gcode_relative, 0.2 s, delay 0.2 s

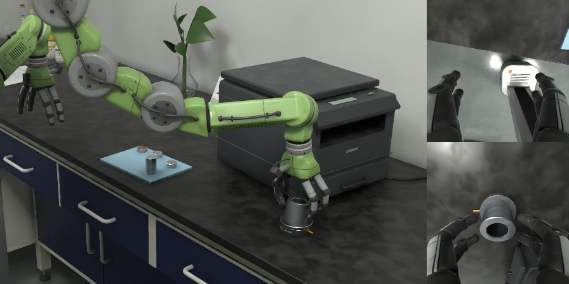R 469 -578 879, 12 -3 -99, 16 99 -1, 66, tips 19 -41 144, 18 42 144, -18 43 140, -18 -42 139. L 360 278 940, 0 0 -100, 0 -100 0, 126, tips 18 74 147, 18 -74 147, -18 -74 147, -18 74 147. Base. Camera -860 -1365 1630, 73 58 -36, 63 -77 2

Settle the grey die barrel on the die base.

T1 G91 G1 X-3.3 Y0.2 Z-1.3 A0.3 B2.6 C0.0 S61.8
